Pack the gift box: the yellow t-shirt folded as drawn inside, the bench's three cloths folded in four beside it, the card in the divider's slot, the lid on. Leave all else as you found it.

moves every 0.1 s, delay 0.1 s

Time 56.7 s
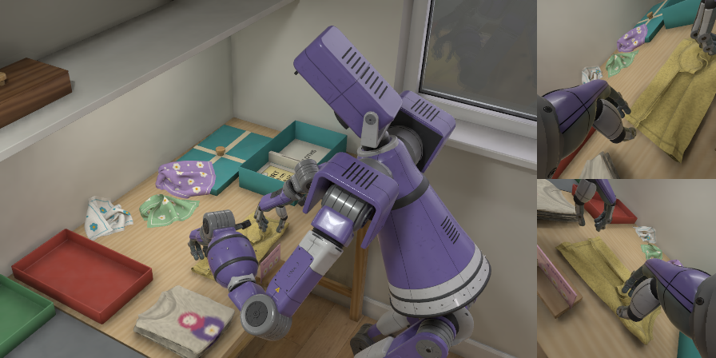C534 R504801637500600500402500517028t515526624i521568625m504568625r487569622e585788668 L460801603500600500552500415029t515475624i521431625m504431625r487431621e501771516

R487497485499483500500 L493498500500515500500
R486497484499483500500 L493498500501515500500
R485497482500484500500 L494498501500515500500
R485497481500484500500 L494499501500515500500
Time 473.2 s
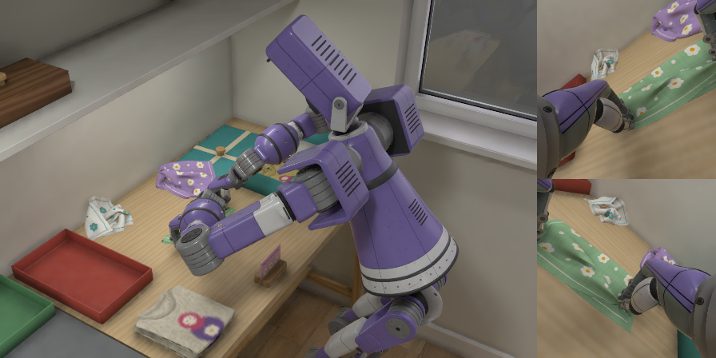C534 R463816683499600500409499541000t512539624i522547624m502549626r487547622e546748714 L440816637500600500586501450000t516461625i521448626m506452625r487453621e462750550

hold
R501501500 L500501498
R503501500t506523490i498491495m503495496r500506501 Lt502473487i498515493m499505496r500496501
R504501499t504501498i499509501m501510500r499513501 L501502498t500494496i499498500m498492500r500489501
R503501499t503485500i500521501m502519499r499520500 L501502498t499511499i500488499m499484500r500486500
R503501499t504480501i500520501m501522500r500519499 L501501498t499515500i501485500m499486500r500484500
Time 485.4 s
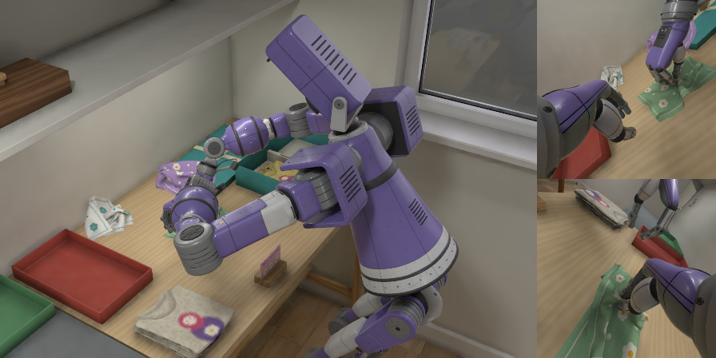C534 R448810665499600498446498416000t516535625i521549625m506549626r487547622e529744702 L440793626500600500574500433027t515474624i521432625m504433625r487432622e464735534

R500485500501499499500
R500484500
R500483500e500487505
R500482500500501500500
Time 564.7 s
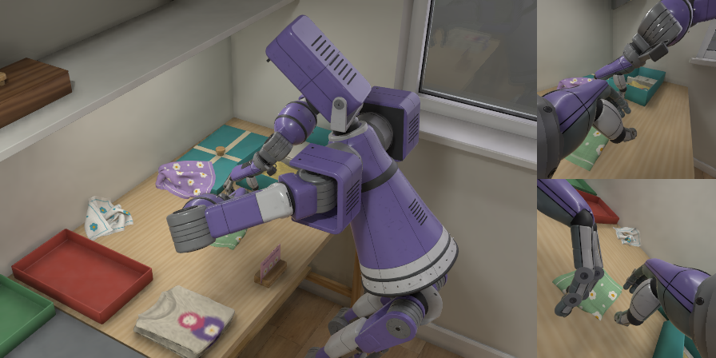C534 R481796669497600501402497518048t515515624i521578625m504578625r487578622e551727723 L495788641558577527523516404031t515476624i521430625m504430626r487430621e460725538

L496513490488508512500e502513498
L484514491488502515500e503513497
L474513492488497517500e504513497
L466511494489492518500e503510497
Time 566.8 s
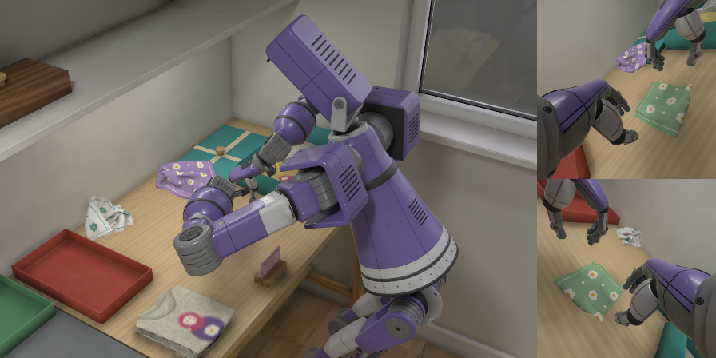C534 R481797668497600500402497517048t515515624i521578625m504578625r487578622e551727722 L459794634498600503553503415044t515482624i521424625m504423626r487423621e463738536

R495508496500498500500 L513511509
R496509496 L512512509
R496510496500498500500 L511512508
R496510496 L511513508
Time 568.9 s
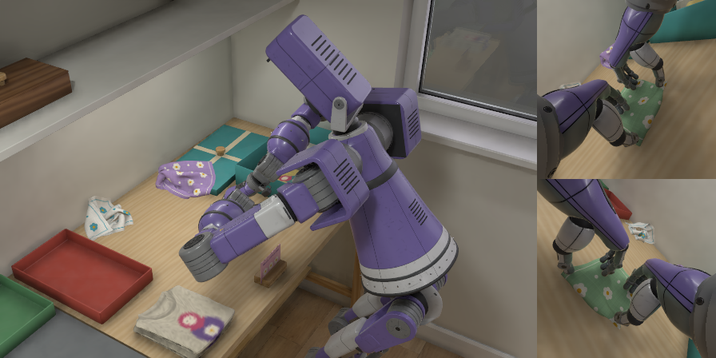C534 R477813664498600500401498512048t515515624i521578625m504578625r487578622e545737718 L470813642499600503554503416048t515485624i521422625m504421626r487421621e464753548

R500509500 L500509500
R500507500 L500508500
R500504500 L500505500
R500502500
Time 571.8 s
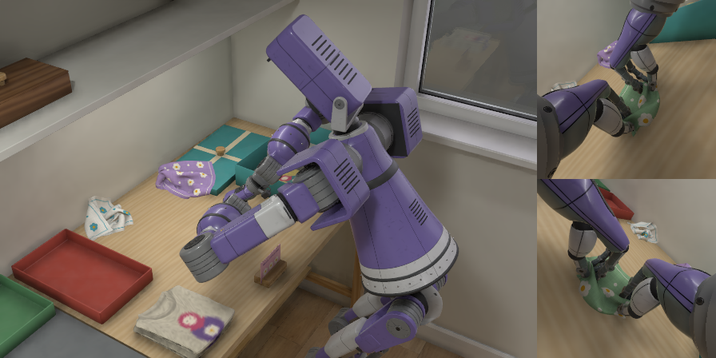C534 R476816663497600495401497511011t515528626i522554627m504556626r487548622e546740717 L470816643502600505553503415004t514464625i521445626m504446625r487447622e465753547

Rm500494499 L500503499t501493499m500506500r500505500
Rm500494499 Lt501496499m500506500
Rt501517496i499490497m500497498 Lt502484495i499511497m500504498
Rt503529491i498483493m500494496 Lt503471488i498518493m501506495
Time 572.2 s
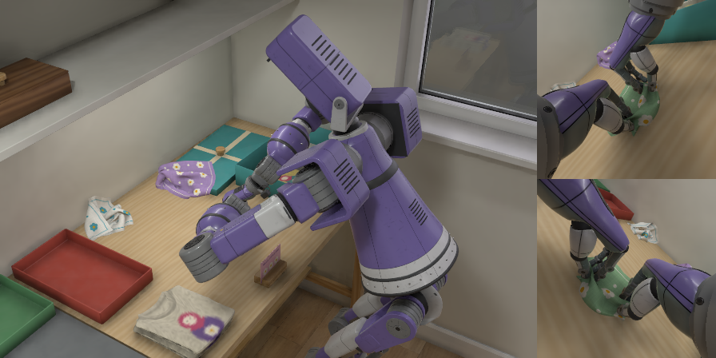C534 R475816663497600495401497510009t515527625i521552626m504550626r487547622e546740717 L470816643503600506552504415001t514464626i522445626m504449627r487453622e465753547

Rt504537485i498478490m501492495 Lt505462482i497523490m501509494
R501503501m501491495
Rt502534485m501490495
Ri497481490 L499503499
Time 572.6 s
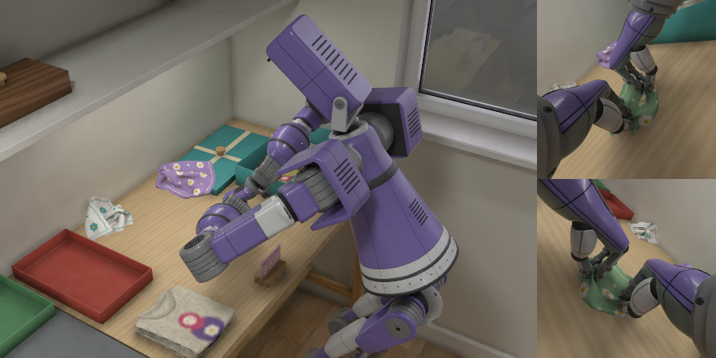C534 R476816663497600495401497511001t517533624i522548625m505550625r487547622e546740717 L470816643503600506552503415000t515462625i523447627m504449626r487453622e465753547

Ri498480490 Li497523489
R500501502 L499501499
R500498502e499496501 L499498499
R500495502500500501500e500495502 L498495499500500500500
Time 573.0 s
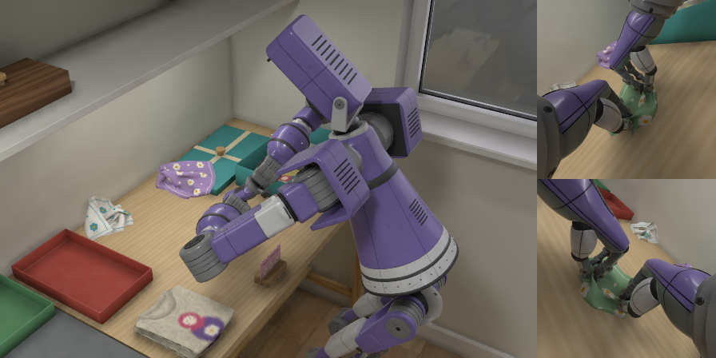C534 R476816663497600495401498511000t517534624i521549625m507549625r487547622e546740717 L470816643503600506552503415000t514462625i521446627m504448626r487453622e465753547

R499492502t502533485 L498492500501500501500
R498489502500500502500 L498489501
R498487502 L497487501501500500500
R498486502499500501500 L496487501501501500500
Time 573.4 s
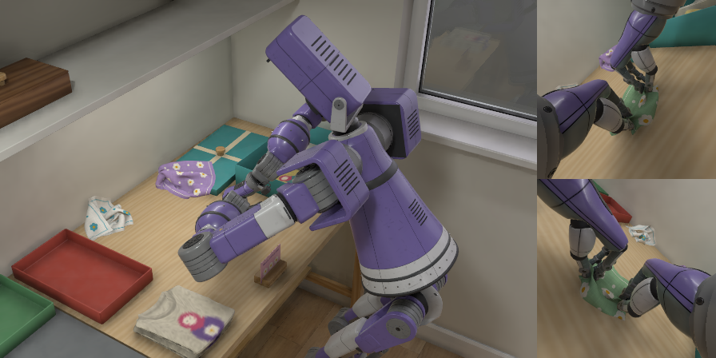C534 R475813664495600495401496511000t517534624i521549625m507549625r487547622e547738718 L470813644503600507552504415000t514462625i521446627m504448626r487453622e464752546

R497486502499500501500 L496487501502501500500
R496486503499500502500 L497486502
R496485503 L496485502501500500500
R496485504500500501500e501488503 L495485503501501500500
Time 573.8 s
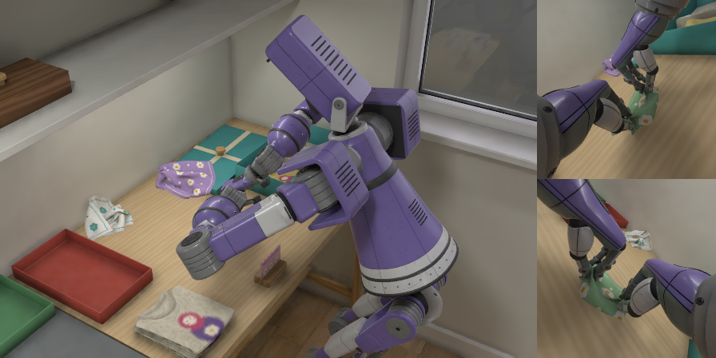C534 R474806664493600493401494511000t517534624i521549625m507549625r487547622e548735720 L468806644503600509551506414000t514462625i521446627m504448626r487453622e463749545

R495483504500500501500e500485503 L494484503
R494483505 L494483504501501500500
R493483506499500501500 L493482505
R492481508499500502500 L492481507502500500500
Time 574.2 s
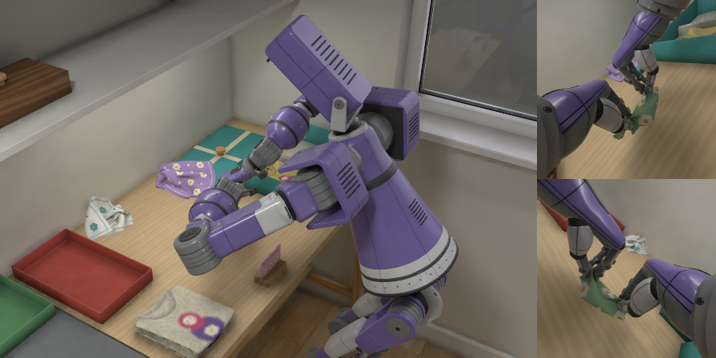C534 R472799666492599493401493511000t517534624i521549625m507549625r487547622e548730721 L466799646503599511550508414000t514461625i521446627m504448626r487453622e462746546

R491480509 L490481508
R491481508500500501500 L491482508501501500500
R491483508500500501500 L491483507501501500500e495488505
R493486506 L493487505
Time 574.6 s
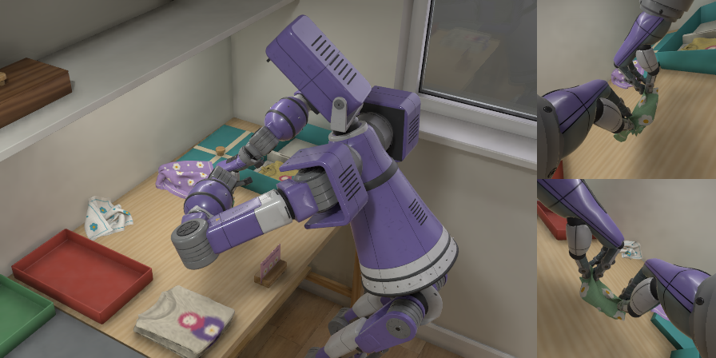C534 R468791669490599492401491511000t517534624i521549625m507549625r487547622e549725722 L462791649503599513549510414000t514462625i521446627m504448626r487453622e460742547

R495490504 L495490504
hold
R499499501
hold
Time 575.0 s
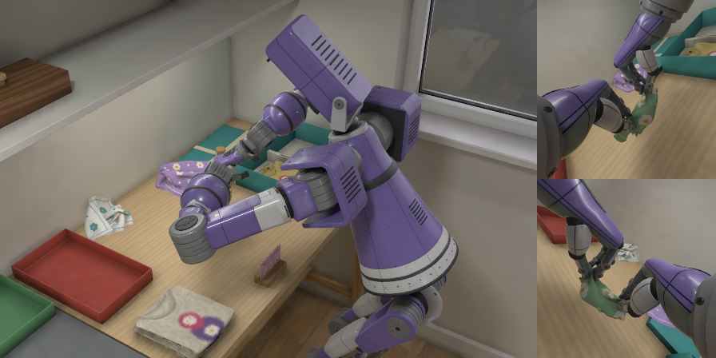C534 R466788671489599492401490511000t517534624i521549625m507549625r487547622e549722722 L460788651503599513549510414000t514461625i521446627m504448626r487453622e459739548

hold
hold
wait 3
R500496504 L500496503500500501500
R500491508 L500491507499500501500
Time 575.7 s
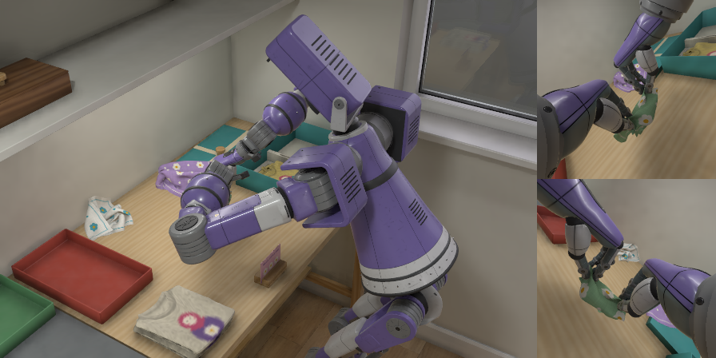C534 R466788671489599492401490511000t517534624i521549625m507549625r487547622e549722722 L460788651503599513549510414000t514461625i521446627m504448626r487453622e459739548

R500485513501501500500e506486503 L501485513498499501500
R500482516502501500500e507483503 L502482516497499502500
R499479518503501500500 L503480517497499502500
R499479518503501500500 L503480517497499502500
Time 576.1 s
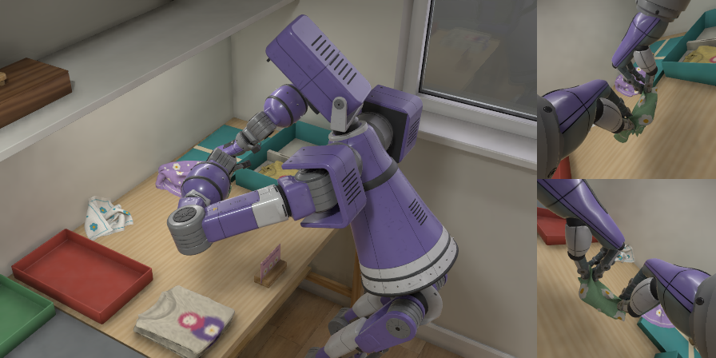C534 R466782676489599494401490512000t517534624i521549625m507549625r487547622e551718723 L461781656500599510550509414000t514461625i521446627m504448626r487453622e457738554

R500480517502502500500 L503480516498499502500
R500480517502502501500 L503479517499498502500
R500480517502502502500 L503480516499498502500
R500480517501502502500 L503481516499498502500
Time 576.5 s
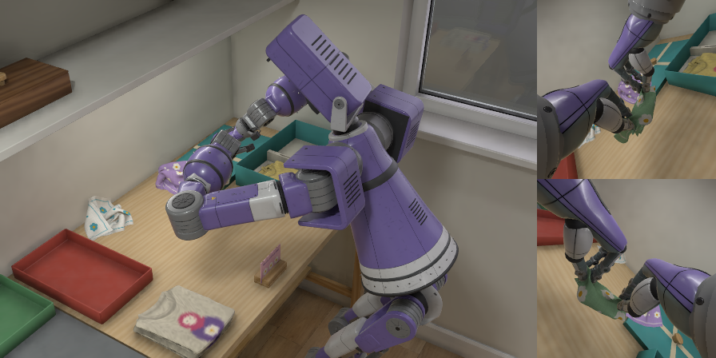C534 R466773684488599498402488514000t517534624i521549625m507549625r487547622e555713725 L462773663498600508552508415000t514461625i521446627m504448626r487453622e455734564

R500484514501502501500 L503485512500498502500
R500490509501501501500 L503490508
R500495504 L501495504
hold
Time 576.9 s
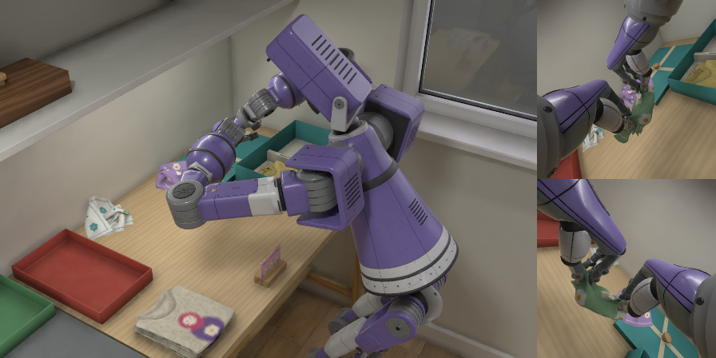C534 R465768688486599499402487515000t517534624i521549625m507549625r487547622e559710726 L463768668496600508553509416000t514461625i521446627m504448626r487453622e454732571

hold
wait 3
B500500498
B500499488
B500497473
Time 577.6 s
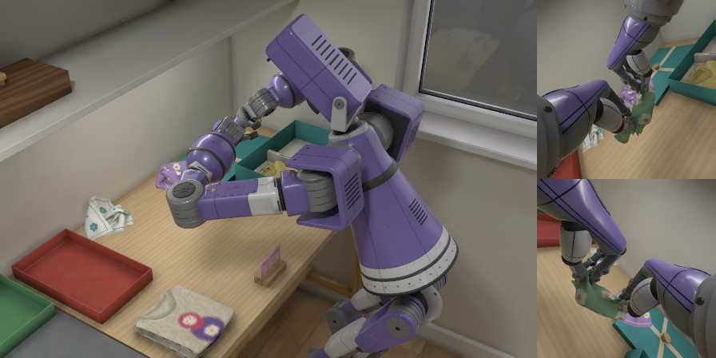C534 R466767689486599500402486515000t517534624i521549625m507549625r487547622e559710726 L463767668495600508553509416000t514461625i521446627m504448626r487453622e454731572

B500494457
B500492444
B500491435
B500491428
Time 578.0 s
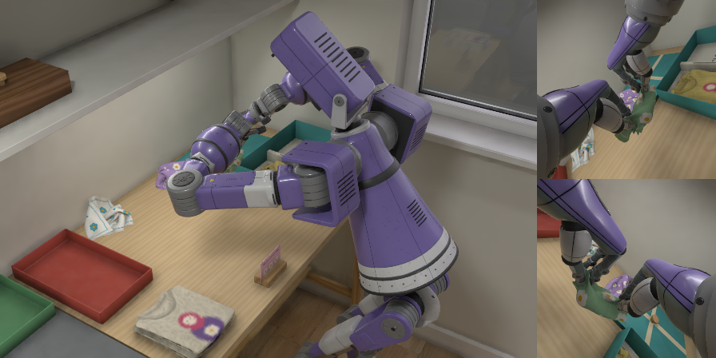C534 R475767699486599501404486524000t517534624i521549625m507549625r487547622e574710728 L470767679496600508545509411000t514461625i521446627m504448626r487453622e453731587

B501491425
B501491426
B500491434
B500492442
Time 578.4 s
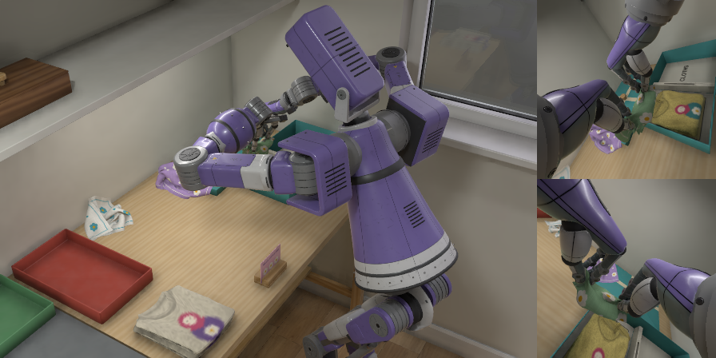C534 R502767722486599504412486546000t517534624i521549625m507549625r487547622e603710728 L493767704498600509524509403000t515461625i521446627m504448626r487453622e454731615

B500494455
B500496470
B500498486
hold
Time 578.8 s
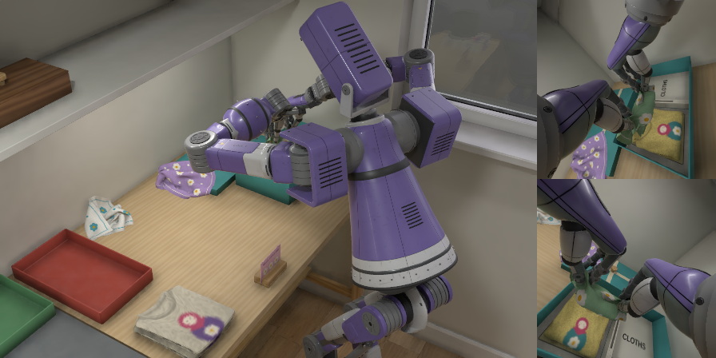C534 R520767732487599506419486557000t516534624i521549625m507549625r487547622e621710724 L508767715499600509511509401000t515461625i521446627m504449626r487453622e459731633

hold
hold
hold
hold
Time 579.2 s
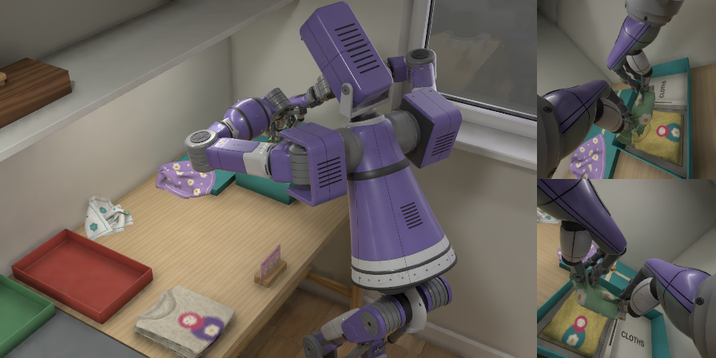C534 R521767733487599506419486558000t516534624i521549625m507549625r487547622e622710724 L510767716499600509510509401000t515461625i521446627m504449626r487453622e459731634

R500500500 L500500500
R501500504 L501500504
R503500511 L503500511
R506500521 L506500520500501500500
R509500529501501499500 L508500529
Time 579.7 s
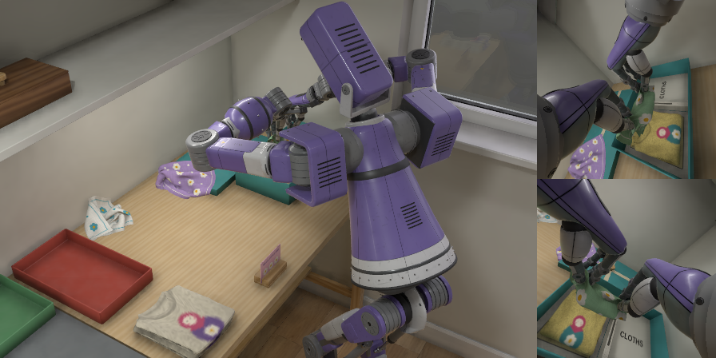C534 R522767735487599506419486558000t516534624i521549625m507549625r487547622e622710724 L510767718500600509510509401000t515461625i521446627m504449626r487453622e460732636

R510500534 L510500534500501500500
R511499537502500499500 L510500537500502500500
R510500538 L510500538
R509500537502501500500e500498500 L509500537500501499500
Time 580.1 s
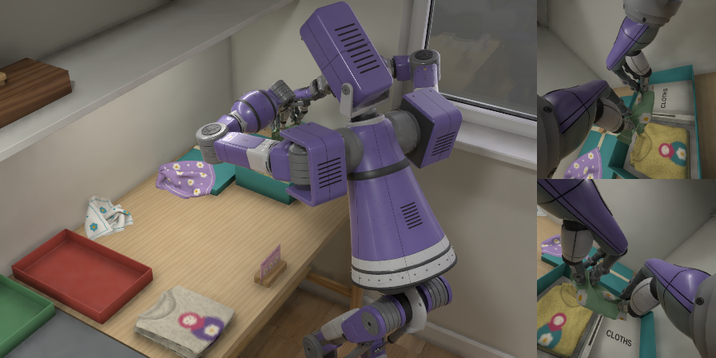C534 R525767746488599507420487558000t516534624i521549625m507549625r487547622e625710724 L513767729500600508509508401000t515461625i521446627m504449626r487453622e467731646

R509501537 L509501536500501499500e522495523
R509500537 L508501537501501500500
R509501538 L508501538
R509507538500500499500 L508508538
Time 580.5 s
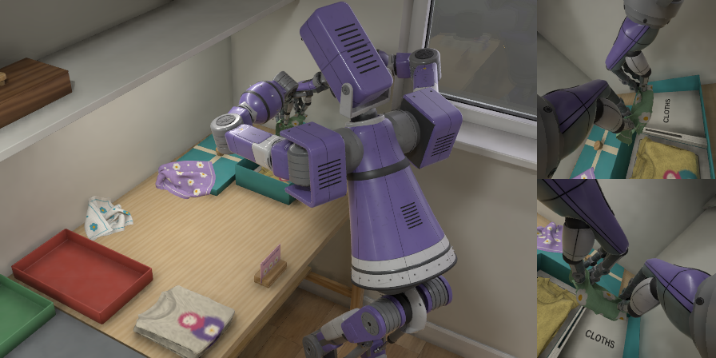C534 R529767764489599509420486558000t517534624i521549625m507549625r487547622e625709723 L518767747501600508506508401000t515461625i521446627m504449626r487453622e476729656

R508508538 L508509537
R507511534 L506511534
R504512526 L504513526
R500513517 L500514517500500500500
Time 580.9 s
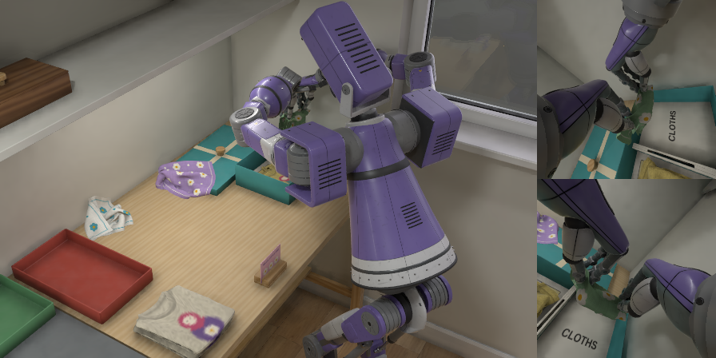C534 R533771779490599508420487558000t517534624i521549625m507549625r487547622e621713725 L521771762501600508506508401000t515461625i521446627m504449626r487453622e490730665

R498515509500500499500 L497515509500500499500e510503504
R497517505 L496518505500500499500e504501502
R497520504500500499500 L497521503500500499500e503502501
R498522503499501499500 L497522503499500499500
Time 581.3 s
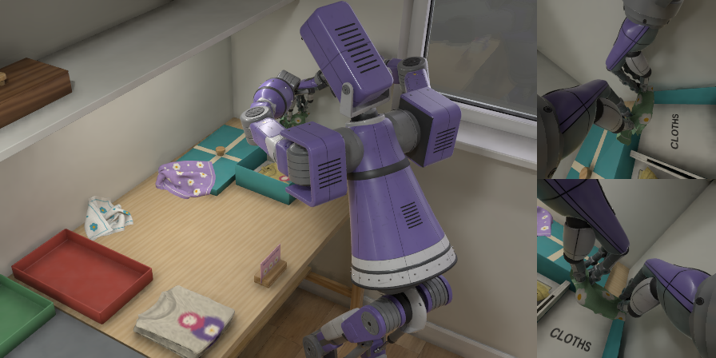C534 R532777784490599508420487558000t517534624i521549625m507549625r487547622e617717725 L521777767502600508506507400000t515461625i521446627m504449626r487453622e496731668

R498517502 L498518502
R499515501500500499500 L499515500500500499500
R500509500 L499510499500500499500
R500505500 L499506500
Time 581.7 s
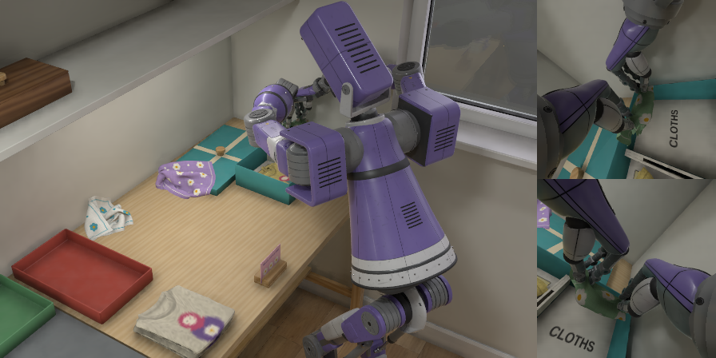C534 R532785785492599507420489559000t517534624i521549625m507549625r487547622e614721725 L520784768503600507506507400000t515461625i521446627m504449626r487453622e498733668

hold
hold
hold
hold
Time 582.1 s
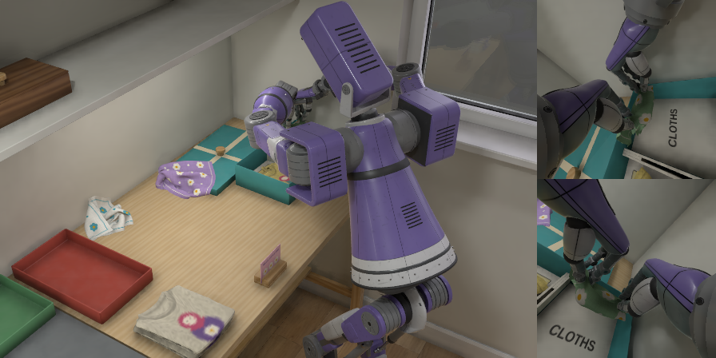C534 R532786785492599507420489558000t517534624i521549625m507549625r487547622e613722725 L520786768504600507507506400000t515461625i521446627m504449626r487453622e498734668

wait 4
R499503501 L499503500
R498508501 L497508501
R497512501 L497512501
R498515501 L498515501
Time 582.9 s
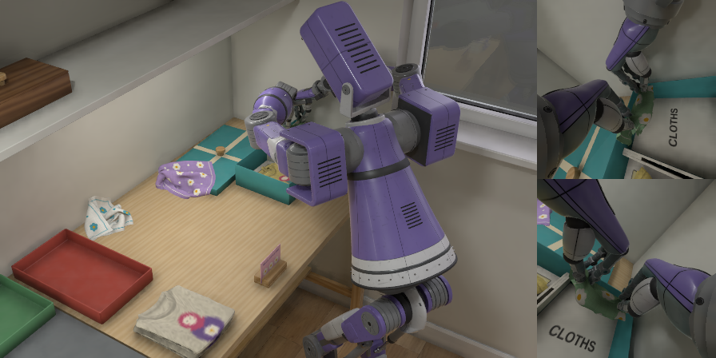C534 R531787785492599507420489558000t517534624i521549625m507549625r487547622e612723725 L519787768504600507507506400000t515461625i521446627m504449626r487453622e499735668

R499516501 L499516500
R500515500 L500516499
R503515497 L502515497
R506514496e504502500 L505514495
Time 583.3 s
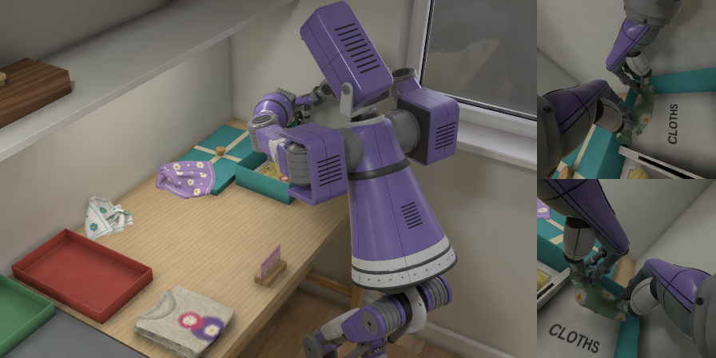C534 R530794785492599507420489558000t517534624i521549625m507549625r487547622e610726725 L519793768504600507507506400000t515461625i521446627m504449626r487453622e500738668

R509514494 L508513493
R509513493 L510514492
R511514492499500499500 L510515492
R511515492 L510514492499500499500
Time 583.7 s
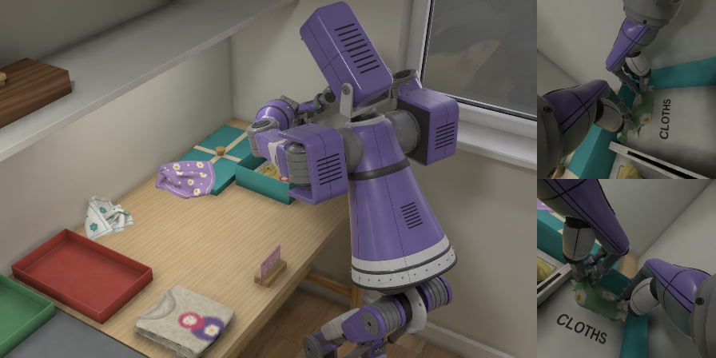C534 R533799783492599508420489558000t517534624i521549625m507549625r487547622e613727725 L521799766504600507507506400000t515461625i521446627m504449626r487453622e500741667

R512515492499500499500 L511514491
R513515491499500498500 L513515490499500498500
R513512491 L513514491e500505498
R513511491499500499500 L513512491499500499500e500504499
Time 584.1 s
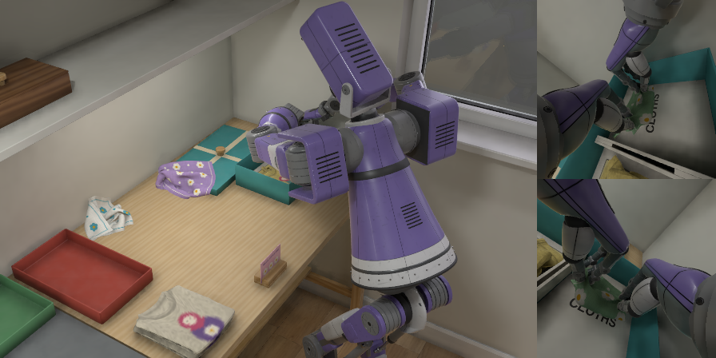C534 R538806779494600506419492558000t517534624i521549625m507549625r487547622e617729724 L527805762505600506507505400000t515461625i521446627m504449626r487453622e499745665

R513511492498500498500 L512510492498500499500
R512510492 L512510491498500498500
R512508492499500498500 L511508492499500498500
R512508492499500498500 L511508492499500498500
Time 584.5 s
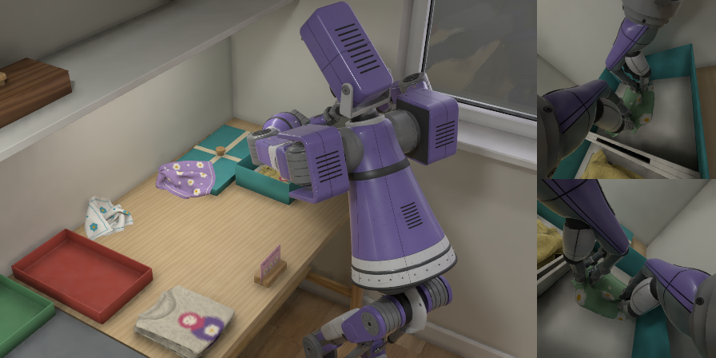C534 R544810776496600505419494559000t517534624i521549625m507549625r487547622e621730724 L532810758507600504507504400000t515461625i521446627m504449626r487453622e500747665

R510506493499500498500e506497499 L511507492498501498500
R509505494499500498500 L510505493
R507503496499500499500 L507503495499500499500
R506503496 L505503496
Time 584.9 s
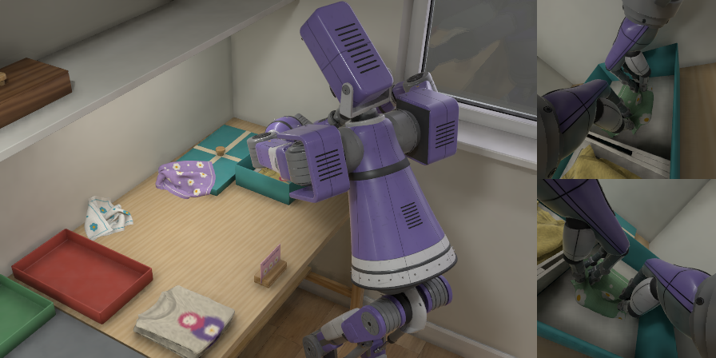C534 R548813773499600503419497559000t516534624i521549625m507549625r487547622e624729723 L537813755510600502507502400000t515461625i521446627m504449626r487453622e500749664

hold
hold
hold
R501502501 L500501500
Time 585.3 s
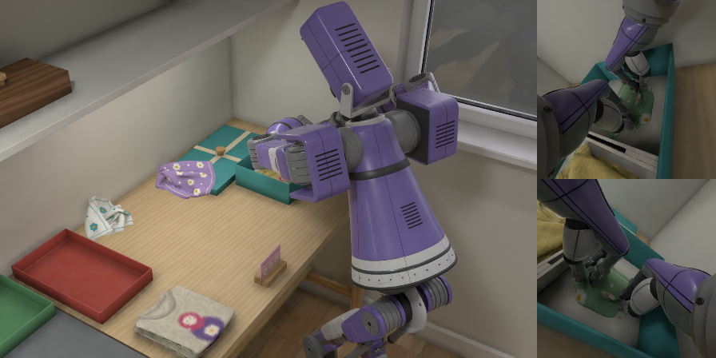C534 R550813772499600503419498559000t516534624i521549625m507549625r487547622e626729723 L538813754510599502507501400000t515461625i521446627m504449626r487453622e500750664

R501503500 L500503500
R500504500 L500504500
R500504500 L500504500
hold
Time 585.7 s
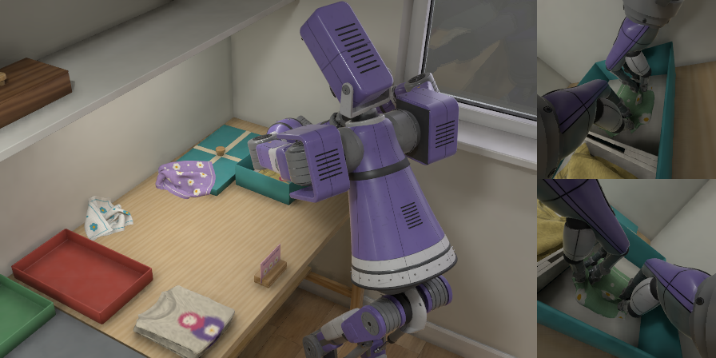C534 R550814772499600503419498559000t516534624i521549625m507549625r487547622e625730723 L538814754510599502507501400000t515461625i521446627m504449626r487453622e500750664

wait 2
R501502500t502529487i498483492m498493496r500502500 Lt504468485i498520491m500508495r500498500
Rt500513495i500501499m498504499r500507500 L500501499t502486493i500504497m500497498r499489501
R502502499t499494499i500515501m498518500r498525502 L501501498t500508499i499489499m500486500r500480501
R503502499t499486500i500522500m499522500r499523500 L502501498t499517500i498485500m500482501r499479500
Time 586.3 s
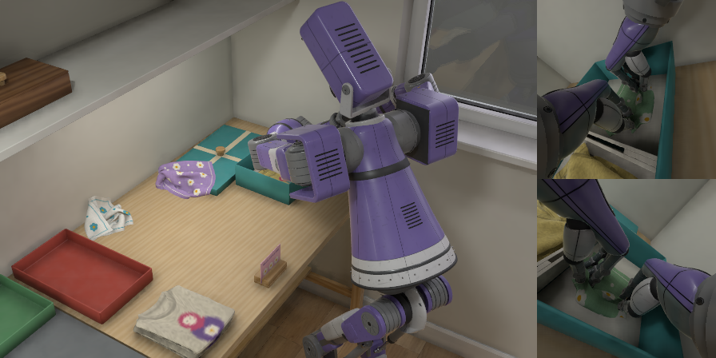C534 R550814772499600503419498559001t516535624i521550626m505551625r487549622e625730723 L538814754510599502507501400000t516461625i524445627m504447625r487450622e501750664

Rt498481501i499521499m499519500r501517500 L502501499t499520500i498484498m500485500r501486499
R501500499t499484501i500512499m500509500r501506498 Lt500512500i499489499m500490500
R501500499t499489501i500504500r501502499 L502500499t500503500i500495499m500494500
R501500499t500493500 Li500500501m500496500
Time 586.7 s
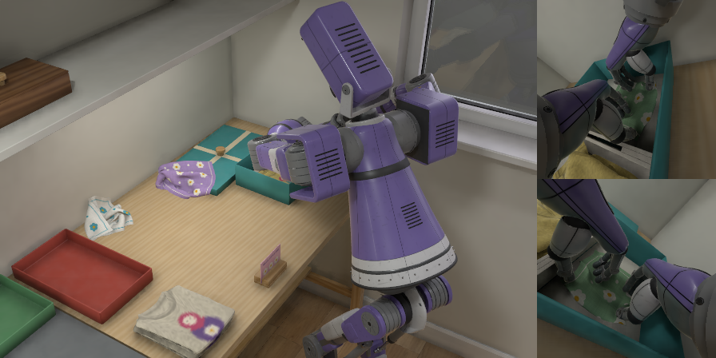C534 R551815771499600503419498559038t515520624i521573625m504573625r487573622e626730723 L539815754510599502507501400034t515478624i521428625m504430625r487429621e500751663

R501500499t500497500i500499500 L502500499i500502500
R502500499t501501500m500501500r500499500 L502500499i500502500
Rt501510499i500497499m500499500r500496500 L502500499m500501501
R502500499t501517498i500494499m500497500 L501500499t500498499m500499500r500501500
